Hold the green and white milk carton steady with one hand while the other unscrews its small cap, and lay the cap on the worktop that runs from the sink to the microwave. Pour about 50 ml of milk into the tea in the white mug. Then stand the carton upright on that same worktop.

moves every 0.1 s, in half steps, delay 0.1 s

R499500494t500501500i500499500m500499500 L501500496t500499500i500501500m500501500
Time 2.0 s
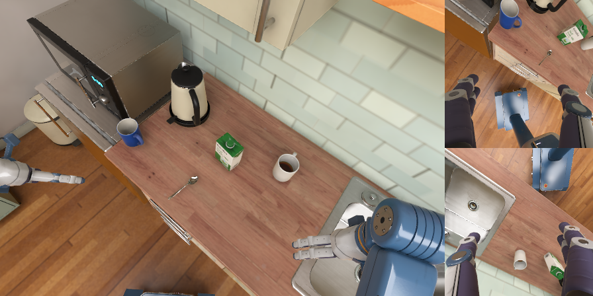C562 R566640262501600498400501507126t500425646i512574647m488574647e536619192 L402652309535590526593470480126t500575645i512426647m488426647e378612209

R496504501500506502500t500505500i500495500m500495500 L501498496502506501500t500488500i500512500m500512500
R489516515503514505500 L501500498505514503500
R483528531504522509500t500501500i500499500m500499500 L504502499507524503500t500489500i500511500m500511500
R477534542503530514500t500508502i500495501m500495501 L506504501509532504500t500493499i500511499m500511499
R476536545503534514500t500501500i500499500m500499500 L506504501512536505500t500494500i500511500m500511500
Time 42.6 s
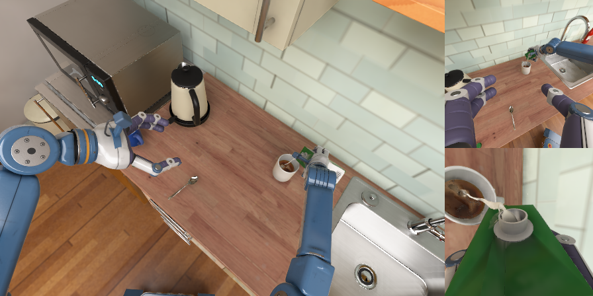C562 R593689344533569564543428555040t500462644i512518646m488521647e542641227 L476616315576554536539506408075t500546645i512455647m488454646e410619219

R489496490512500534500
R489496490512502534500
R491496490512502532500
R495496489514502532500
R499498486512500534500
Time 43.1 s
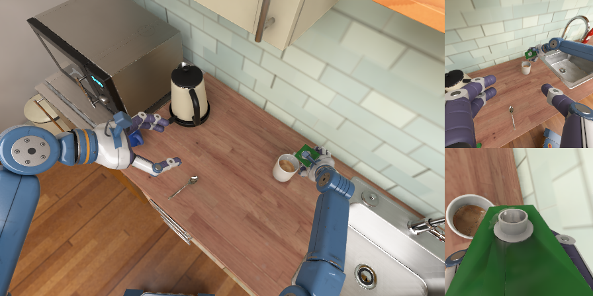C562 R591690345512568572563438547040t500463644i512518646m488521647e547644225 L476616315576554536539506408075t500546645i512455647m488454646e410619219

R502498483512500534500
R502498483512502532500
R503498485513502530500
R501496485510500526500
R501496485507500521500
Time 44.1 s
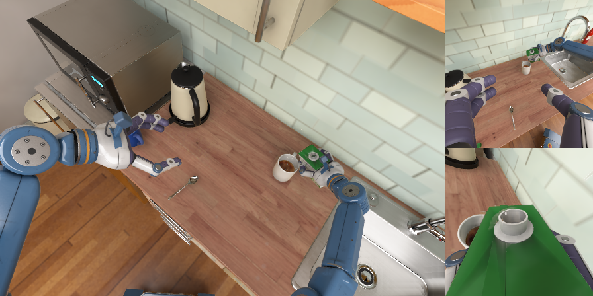C562 R591690344488555582583460539040t500463644i512518646m488522647e554651224 L476616315576554536539507408075t500546645i512455647m488454646e410619219

R507492468505500503500
R514490447514498507500
R512492427522496513500
R499500418523492519500
R479510421518488524500
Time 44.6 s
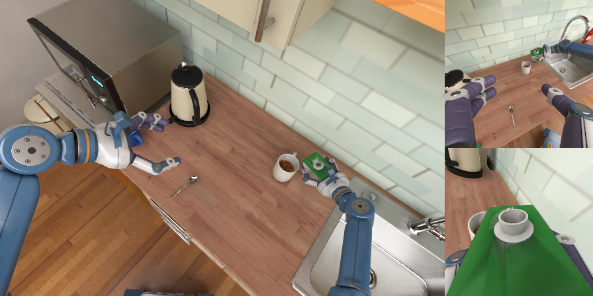C562 R592689336482544588584461537040t500463644i512518646m488522647e560649214 L476616315576555536539506408075t500546645i512455647m488454646e410619219

R461516431512484526500
R447518441506482527500
R436518447500478527500
R429518453495476524500
R422516459492476518500
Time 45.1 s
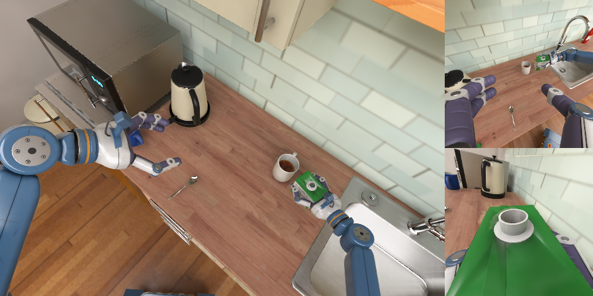C562 R579694323459529586585478548040t500463644i512518646m488522647e571656196 L476616315576555536539506408075t500546645i512455647m488454646e410619219

R418514468489476513500
R416514475488478509500
R419514480489480507500
R428514482491480504500
R443514485492482502500
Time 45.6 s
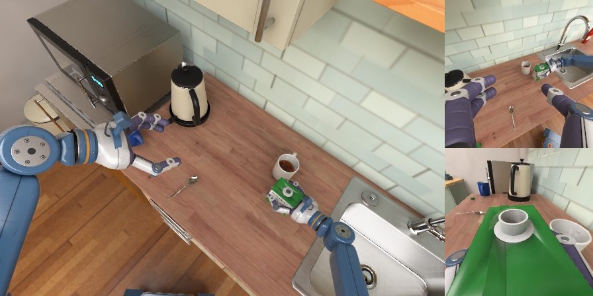C562 R558699319440530574575490565040t500463644i512518646m488522647e570655197 L476616315576554536539507408075t500546645i512455647m488454646e410619219

R456516488494484501500
R475516491497488503500
R486516491497490505500
R496512491497492503500
R502508491499494502500
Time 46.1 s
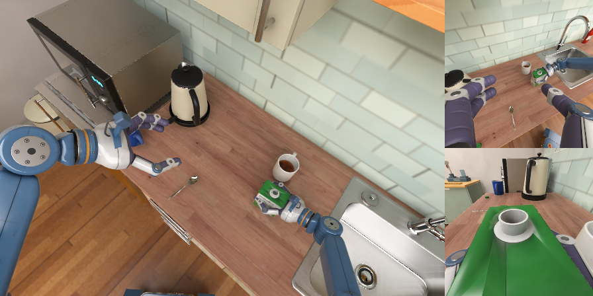C562 R549705318430530565566495575040t500463644i512518646m488522647e566653205 L476616315576554536539507408075t500546645i512455647m488454646e410619219

R504502491498496500500
hold
hold
R502496489500502500500t500517497i500485495m500483495
Rt500506500i500495499m500494499
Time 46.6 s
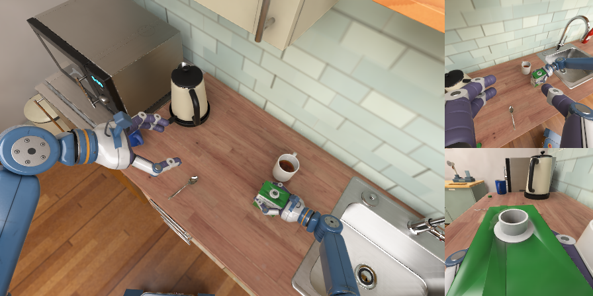C562 R549706318428529563564496576040t500463644i512518646m488522647e565654208 L476616315576554536539507408075t500546645i512455647m488454646e410619219

Rt500499500i500501500m500501500
Rt500497500i500503500m500503500
Rt500496499i500504499m500504499
Rt500484500i500523500m500522499
Rt500469499i500541498m500537497
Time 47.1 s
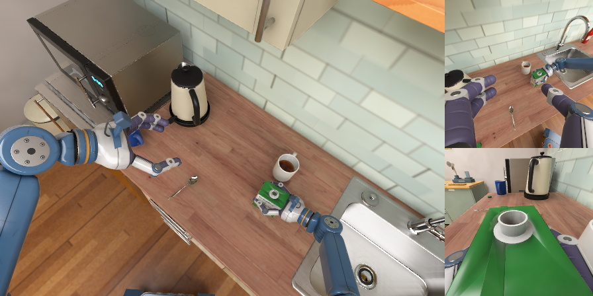C562 R549706318428529563565496576050t500458644i512523646m488526647e566654208 L476616315576554536539507408075t500546645i512455647m488454646e410619219

R502496491t500473501i500546496m500538498
Rt500488501i500531497m500522499
Rt500501501i500509500m500507500
Rt500505500i500497501
Rt500504500i500494502
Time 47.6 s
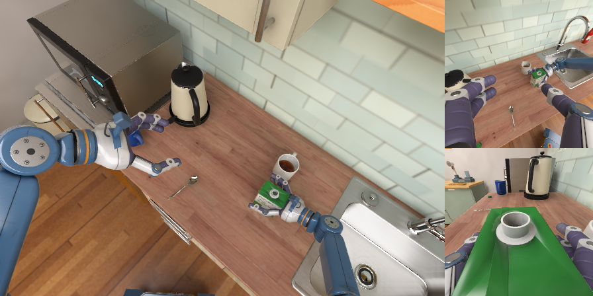C562 R549706318428529563565496576115t500434646i512567645m488563646e566654208 L476616315576554536539507408075t500546645i512455647m488454646e410619219

hold
hold
R502496491
R507494488
R514492482
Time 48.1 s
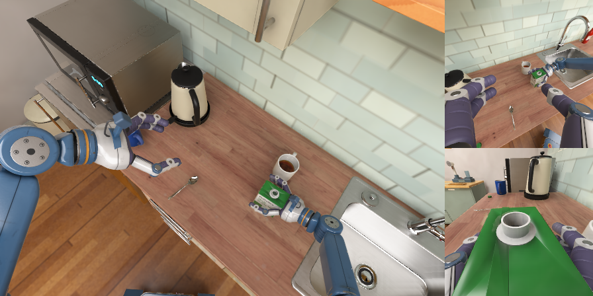C562 R549706318428529563565496576109t500436646i512562647m488563647e566654208 L476615315576554536539507408075t500546645i512455647m488454646e410619219

R525488476497500497500
R537484466494500491500
R549472457490500486500
R560462449485500481500
R563452446482502477500
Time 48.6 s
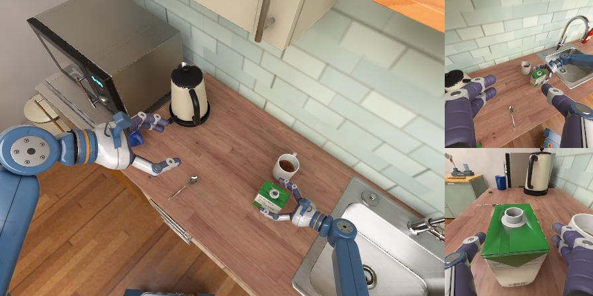C562 R558702312430537561564494577109t500436646i512562647m488563647e568654202 L476616315576554536539507408075t500546645i512455647m488454646e410619219

R559446447484502475500
R556440450484500477500
R552436453485500479500
R544442459486500483500
R529456466489500486500
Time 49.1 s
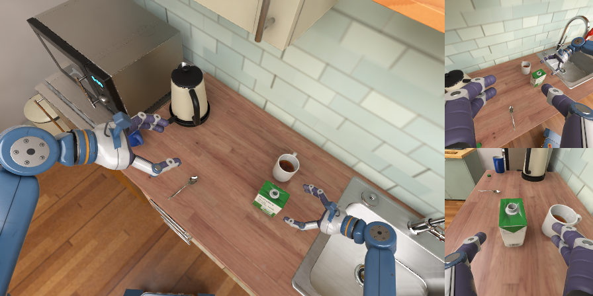C562 R573689301440558555563492577109t500436646i512562647m488563647e569651194 L476615315576554536539507408075t500546645i512455647m488454646e410619219

R515474476
hold
R500498490
hold
hold
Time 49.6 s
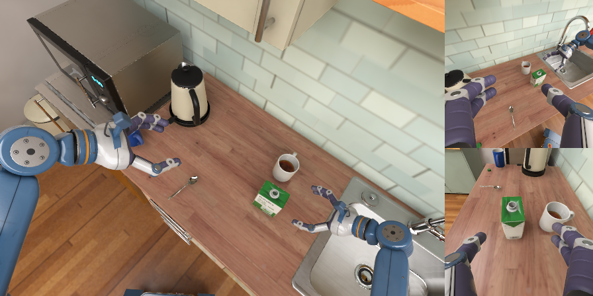C562 R577685299442563552562492578109t500436646i512562647m488563647e567648195 L476615315576554536539507408075t500546645i512455647m488454646e410619219

hold
hold
R498500490
hold
hold
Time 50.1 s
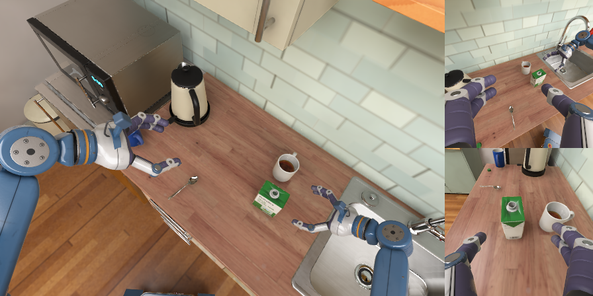C562 R576685299442563552562492578109t500436646i512562647m488563647e567648195 L476615315576554536539507408075t500546645i512455647m488454646e410619219

R498498490
hold
hold
hold
hold
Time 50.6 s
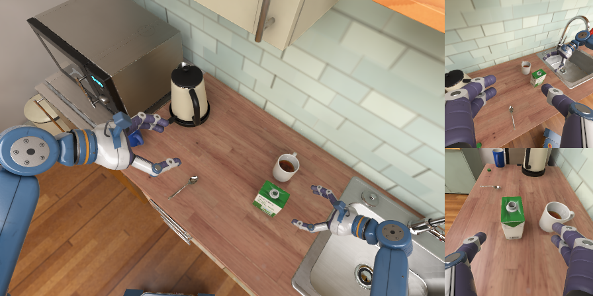C562 R576685299442563552562492578109t500436646i512562647m488563647e567648195 L476615315576554536539507408075t500546645i512455647m488454646e410619219

hold
hold
hold
hold
hold
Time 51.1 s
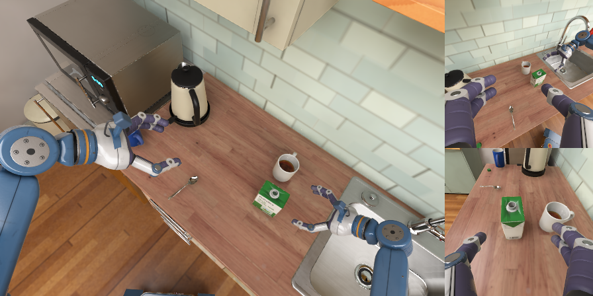C562 R576685299442563552562492578109t500436646i512562647m488563647e567648195 L476615315576554536539507408075t500546645i512455647m488454646e410619219

hold
hold
hold
hold
hold
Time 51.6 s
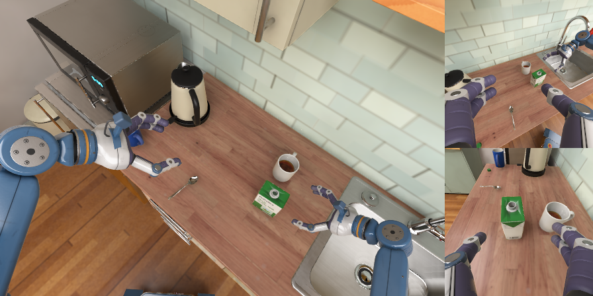C562 R576685299442563552562492578109t500436646i512562647m488563647e567648195 L476615315576554536539507408075t500546645i512455647m488454646e410619219

done
